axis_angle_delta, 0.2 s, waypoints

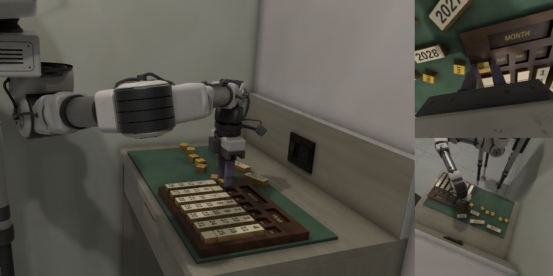R 661 -73 42, 0 0 -100, 1 -100 0, 30. Camera 240 -971 437, 36 89 -28, 93 -36 5

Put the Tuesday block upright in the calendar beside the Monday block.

position: 0.0 0.0 0.6; rotation: 0.10 -0.09 0.99 0.5
